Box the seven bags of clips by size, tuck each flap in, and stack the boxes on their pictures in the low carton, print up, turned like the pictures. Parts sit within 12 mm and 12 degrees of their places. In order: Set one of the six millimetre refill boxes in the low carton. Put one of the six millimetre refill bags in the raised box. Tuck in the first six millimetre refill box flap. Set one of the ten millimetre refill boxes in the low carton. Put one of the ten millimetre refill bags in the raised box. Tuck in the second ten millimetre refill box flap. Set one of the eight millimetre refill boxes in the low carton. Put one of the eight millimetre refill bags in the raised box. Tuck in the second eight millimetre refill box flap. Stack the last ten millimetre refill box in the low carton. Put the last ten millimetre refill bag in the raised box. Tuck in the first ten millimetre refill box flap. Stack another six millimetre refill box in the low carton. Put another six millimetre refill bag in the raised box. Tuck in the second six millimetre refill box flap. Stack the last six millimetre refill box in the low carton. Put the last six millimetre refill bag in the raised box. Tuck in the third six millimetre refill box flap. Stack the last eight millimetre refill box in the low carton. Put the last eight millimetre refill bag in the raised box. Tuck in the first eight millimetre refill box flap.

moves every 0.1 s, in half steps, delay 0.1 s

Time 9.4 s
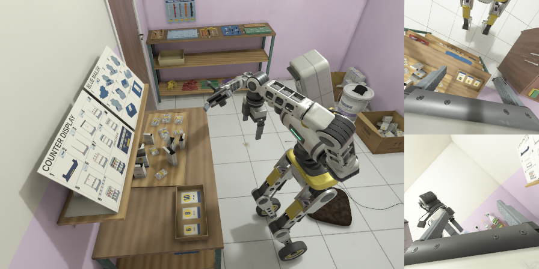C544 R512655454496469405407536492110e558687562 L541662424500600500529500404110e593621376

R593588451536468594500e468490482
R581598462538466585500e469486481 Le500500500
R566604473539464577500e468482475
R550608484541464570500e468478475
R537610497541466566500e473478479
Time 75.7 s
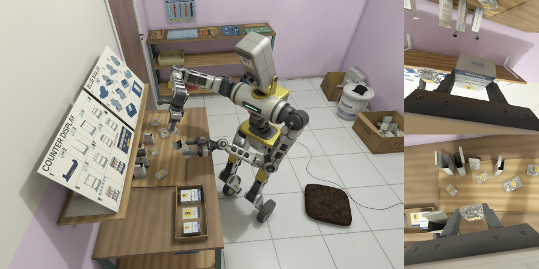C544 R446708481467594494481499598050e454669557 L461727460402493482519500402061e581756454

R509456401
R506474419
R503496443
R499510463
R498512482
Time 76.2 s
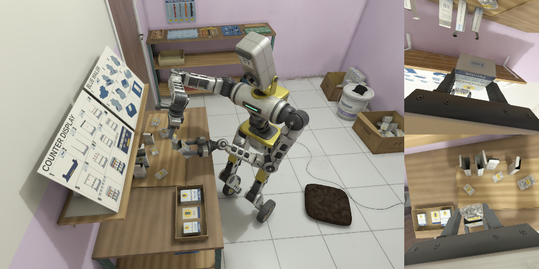C544 R448700458467594494482499598050e455662531 L461727459402493482518500402061e581756454

hold
hold
hold
hold
R507512500501500496500
R514526500501502491500
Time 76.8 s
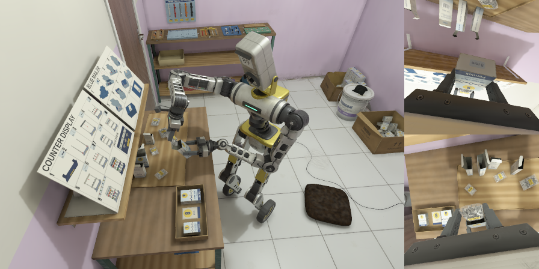C544 R447701457466594494482500598050e455662530 L461727459402493482518500402061e581756454

R520538502
R525546506
R529550508
R528548505e497510500
R520534502
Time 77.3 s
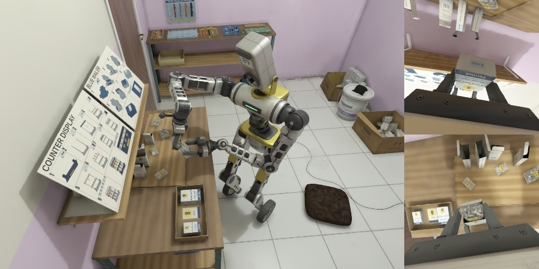C544 R454713458470595495482500598050e454667531 L461727459402493482518500402061e581756454

R512518501500500500511
hold
hold
R500500500
hold
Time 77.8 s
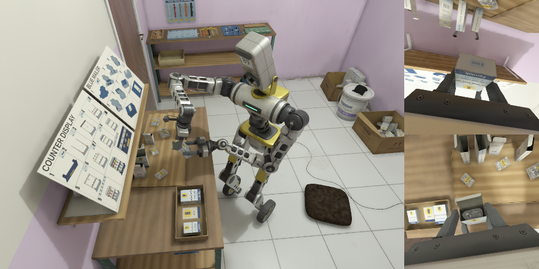C544 R456717459470595495483500598061e453667531 L461728459402493482518500402061e581756454

hold
R496490499501500491500
R490478497504500481460
R479472495505498472500
R469476492506498467500
R461492492506498470500
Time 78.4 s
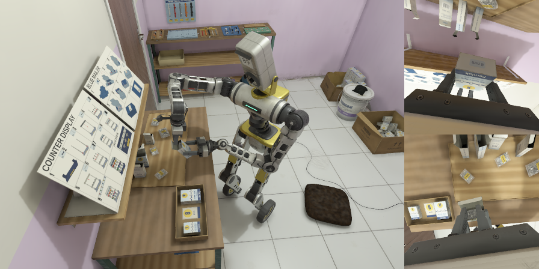C544 R452711457489599498482500598021e454668530 L461727459402493482518500402061e581756454

R459510493505500476500
R461526492503500482500
R467534494503500490500
R488536496501500496500
R509530501
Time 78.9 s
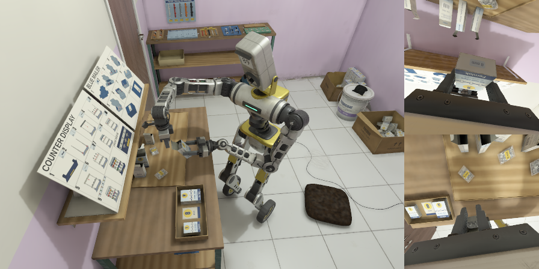C544 R443717456503600502481499598021e454671526 L461728459402493482518500402061e581756454

R521510505500500500500
R528486505
R533472506
R534474507
R534486507
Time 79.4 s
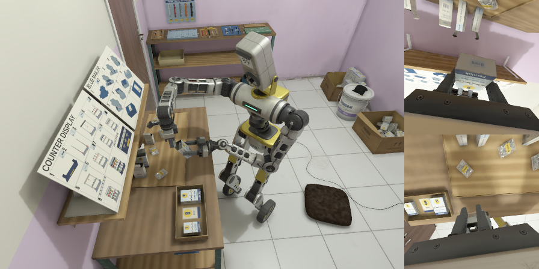C544 R451715457504600501481499598021e453671528 L461727459402493482518500402061e581756454

R537500507
R533514506
R522520503
R510514503
hold
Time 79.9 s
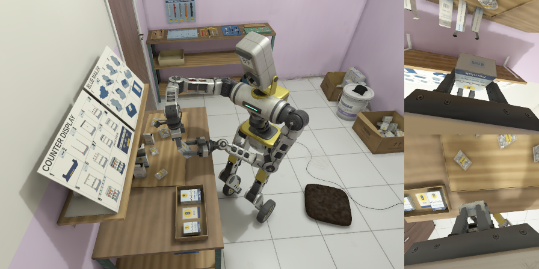C544 R458718458503600501481499598021e453672529 L461728459402493482518500402061e581756454

hold
hold
R494490498
R484478498500500500530 L500498497
R470470498497500508500 L500504486
R459476503496498519500 L502510470501500496500
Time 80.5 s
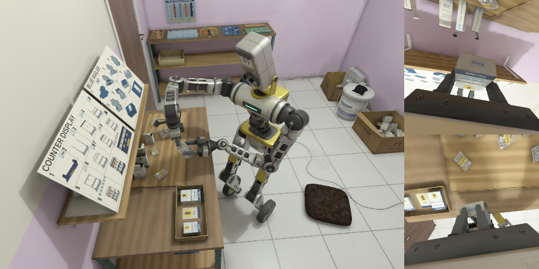C544 R456715458504600501481499598022e453671529 L461727459402493482518500402061e581756454

R445498512493498537500 L506518440503502482500
R435520520489498554500 L508524413503502468500
R429534524487500564500 L511532395505504455500
R431538525486500568500 L513536389506506446500
R432544528486498568500e496518544 L515538386506506443500e496406370
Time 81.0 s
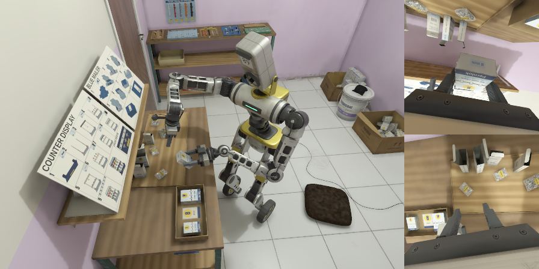C544 R441717462466594494481500598051e452670537 L463733441402514483517499401061e582749431

R432550528487498560500e496526541 L516540384507506441500
R428564530492498536500e496536541 L519540383509506443500
R424578532497498515500e497538535 L519540386509506443500
R428576525 L520542389509506443500
R439564513 L520546399510506448500
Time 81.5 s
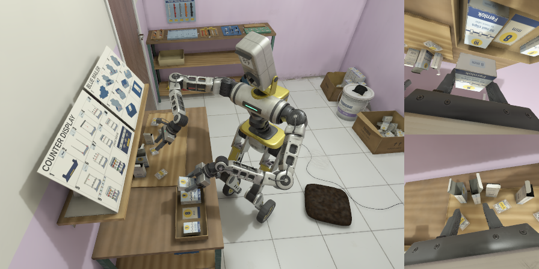C544 R420735471431571485479500598051e451680549 L468744406426567491510497401061e578720403

R454546502 L517548421508504464500
R470530498 L511550446504502481500
R488514496 L506544475
R498504499 L502536494500500497500
L500520500
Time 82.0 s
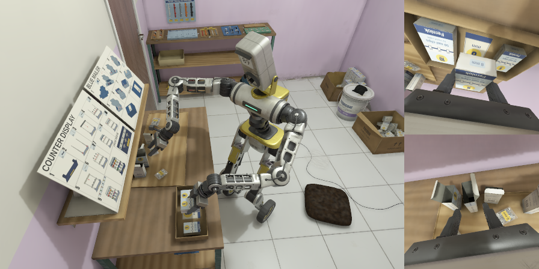C544 R411744471431571485479500598051e451683548 L471756390444583496507500400061e573716403

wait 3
L500500500
hold
hold
R485514494 L500518500
R471530489 L502538501
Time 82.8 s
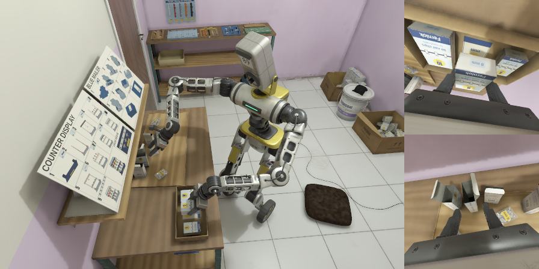C544 R410745471431571485479500598051e451684547 L471760390444583496507500400061e573718404

R462542488 L500550500
R461542492 L500548500
R472530495500500500500 L499536502498500499500
R483516496 L500520500
L500506500
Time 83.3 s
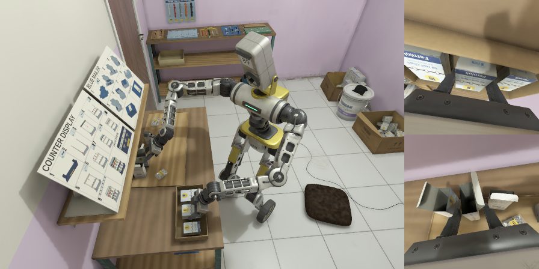C544 R402754468431571485479500598051e450688542 L471770390445583496507499400061e572722407

hold
R499500502500500500476 L500500500500500500506
hold
hold
hold
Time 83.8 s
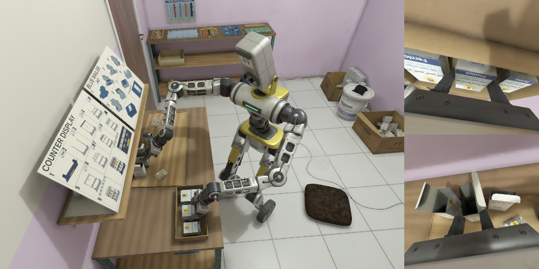C544 R402754468431571485479500598030e450688542 L471770390445583496507499400067e572722407

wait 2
R513488502 L509486501
R528472505e498482513 L520468502
R550446509498500499500 L535450503
R570430512497496493500 L539438511500500500521
R583428505491480474500 L529428535
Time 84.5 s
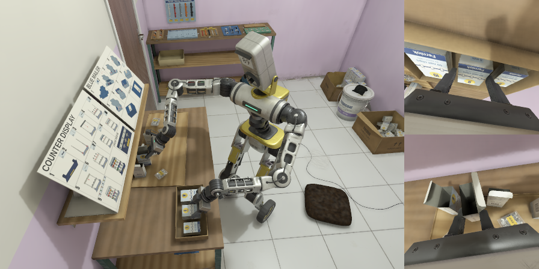C544 R410746470432571484479501598030e451683548 L476763391445583495507499400068e579720402

R589434495484462457500 L514422564503500502500
R590440483477454449500 L499418592511506515500
R593442473474450447500 L488418607522516528500
R595444462472450446500 L481420617530524541500
R593446458471450448500e506498516 L475418619537528551500
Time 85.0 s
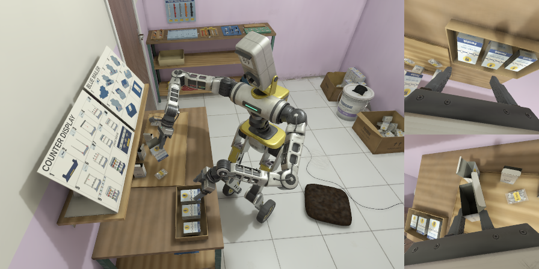C544 R434729466475585453452531582030e454680564 L477741413433574509499510401088e584721402

R588448459472454453500e500502503 L469420623541530553500
R577450464474462460500e497506493 L468422622541530553500
R559462476482474473500e497504490 L463434611535524547500
R538472485492488487500 L456454594526518536500
R520484492496496495500 L446480570515510520500
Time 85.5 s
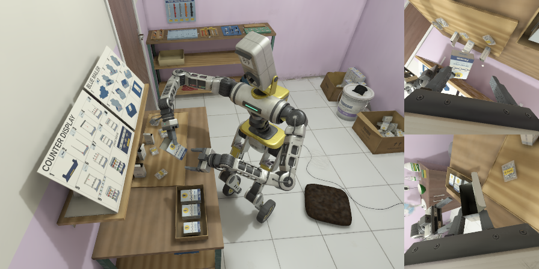C544 R453718458521575437445562555030e454680564 L470723442416533544467534412088e583731409

L444504548
L451512531
L462510522
L480506511500500500500
L493502503
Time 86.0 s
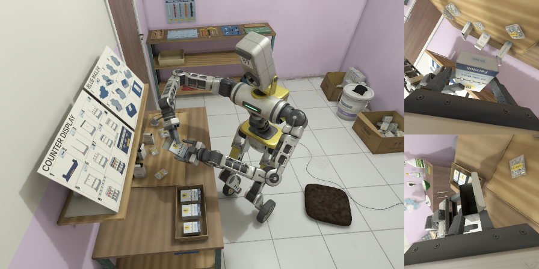C544 R455716457524573436445565553030e454680564 L457722455416522549460536416088e570734417

hold
hold
L500500500500500500476
hold
hold
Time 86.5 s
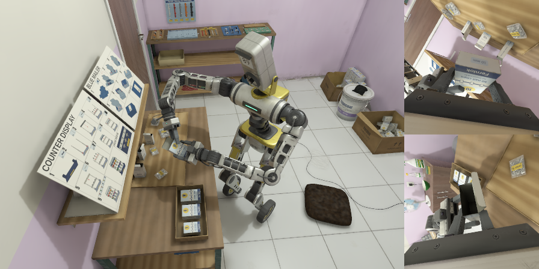C544 R455716457524573436445565553030e454680564 L456722455416522549460536416067e570733418

L502500501
hold
hold
R500500500500500500517
hold
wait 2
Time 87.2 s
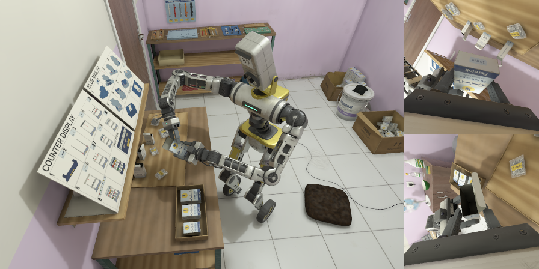C544 R455716457524573436445564554047e454680564 L456722455416522549460536416067e570734418

R498494506
R494484515
R490470527
R486460537
R480472552505494506500 L500490500
R473500566513486519500 L502474501
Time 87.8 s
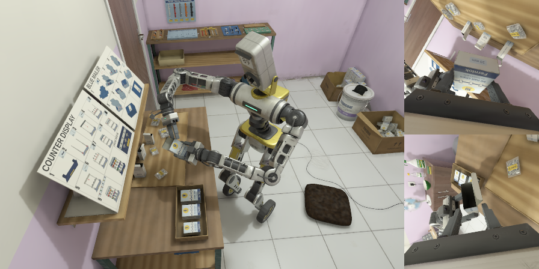C544 R453709464523573436445564553047e456679570 L456722455416522549460536416067e570733418

R468532576524474532533 L502444504
R467554582534460541500 L503412507
R463566584543450547500 L505390506497492505500
R463570584546444545500 L507380507489478512500
R467570582549442537500 L509394509486472517500
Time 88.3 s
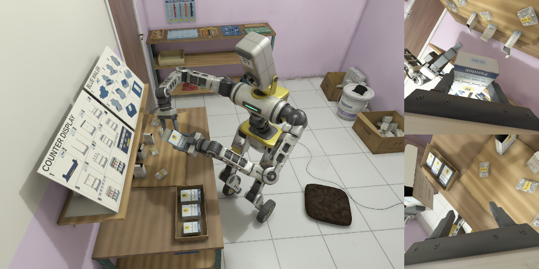C544 R445719483513592462416530545080e458680573 L457704456414521547461535414067e566727415

R467570582553442533500e495494487 L510424510487474515500
R466570579555440526500 L510472510489474512500
R466568576557440520500 L510520510489474512500
R467568575557442513500 L510564507485470514500
R469564571556448508500 L509590501481462516500
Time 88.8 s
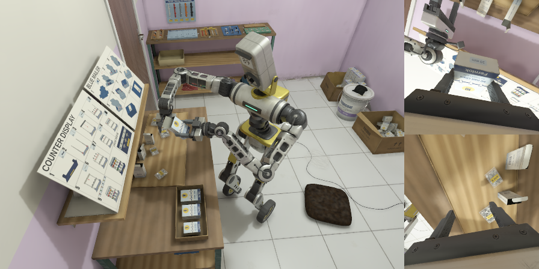C544 R434740507490598517401492490080e455681568 L460692459403513519483518403067e564732422

R473562566552454503500 L508600499480456518500
R474564558539468501500 L507598497481458516500
R477562550523480499500 L505588496482464512500e547564590
R485550536510492500500 L506566499488478506500
R491532520 L504542501493490503500
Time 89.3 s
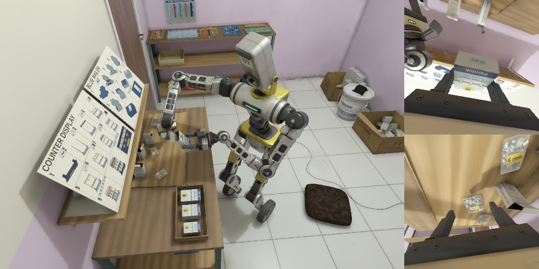C544 R427757523479587545409500457080e454685565 L462717459401501484516502401067e575752445

R497514508 L501520498
R499504502
hold
hold
hold
R501500496
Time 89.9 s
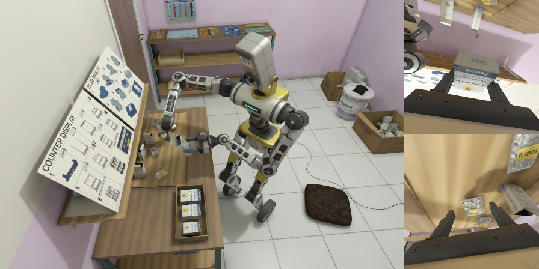C544 R427760525479587545409500458080e454686565 L462721459402500482518500402067e577753446

R501500491
R503500490
R501500491
hold
R500500497
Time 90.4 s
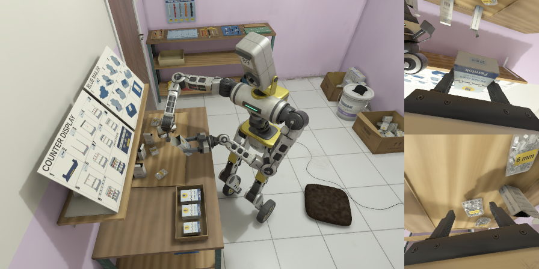C544 R427760523479587545409500458080e454686563 L462721459402500482518500402067e577753446

hold
hold
hold
R497516510500498500500
R493532520
R490542525
